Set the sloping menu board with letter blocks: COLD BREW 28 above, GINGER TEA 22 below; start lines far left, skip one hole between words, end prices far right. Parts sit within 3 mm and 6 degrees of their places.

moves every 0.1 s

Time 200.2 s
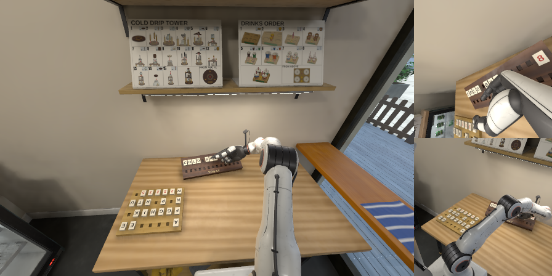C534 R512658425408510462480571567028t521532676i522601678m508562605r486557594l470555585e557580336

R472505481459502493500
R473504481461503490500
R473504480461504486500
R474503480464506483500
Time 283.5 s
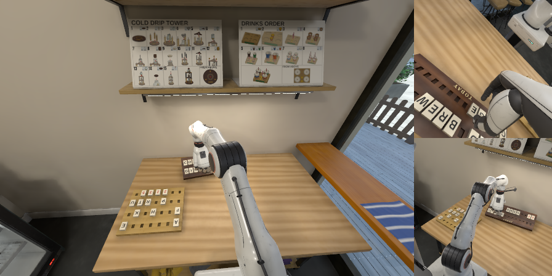C534 R494677423490592538534539414026t521533676i522600678m509561605r486557593l470556584e515574332

R470484474498471487500r500500501
R462489472498465484500
R460492471498462484500
R458494471497461484500
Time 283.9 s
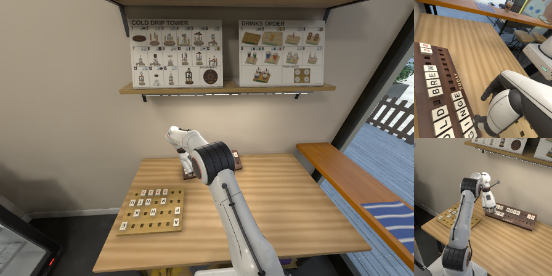C534 R480673412492594532575527440026t521533676i522600678m509562605r486557594l470555585e504568322

R458495472497461485500
R458497472498460486500
R459498473498460487500
R459499473497459488500
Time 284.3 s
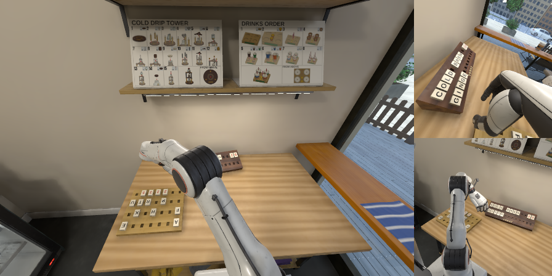C534 R460672398495597523600504503026t521533676i522600678m509562605r486557594l470555585e494564311

R459500473497459490500
R459500473497460491500
R459501474496460492500
R459502474496459493500
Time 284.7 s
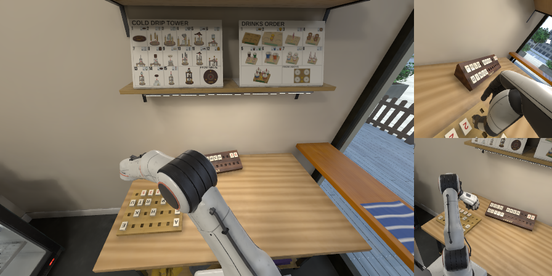C534 R441673387498599514578493562026t521533676i522600678m509562605r486557594l470555585e491559300

R460503474496459495500
R461504474496460496500
R460507475495459497500
R462509476495461498500
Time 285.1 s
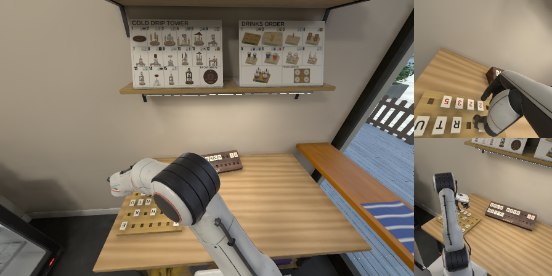C534 R424676375500600506527494596026t521533676i522600678m509562605r486557594l470555585e491554292

R466512479496466499500
R475517484497475501500
R485522490497484502500
R494518496498492502500
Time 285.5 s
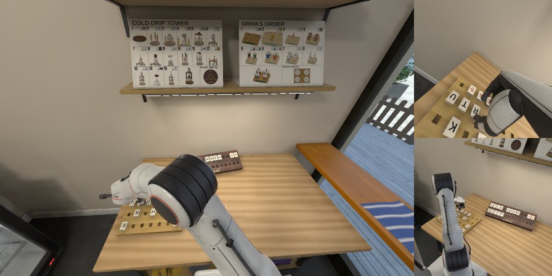C534 R414684369501600501493499600026t521533676i522600678m509562605r486557594l470555585e490555292

R499512499
R502507500
hold
hold
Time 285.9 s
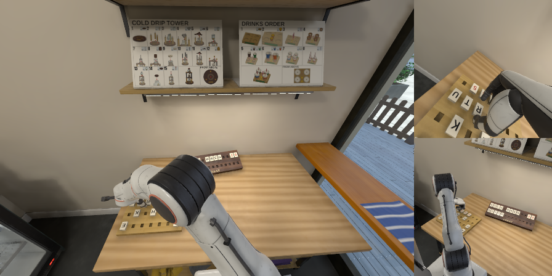C534 R414687369500600501492499600026t521533676i522600678m509562605r486557594l470555585e489556293

R501499500
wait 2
R501500500t500501500i500499500
R502502499500500499500t500502500i500498500r500500499l500500499
R502506499t501506499i501494499m500500497r500500497l500501497
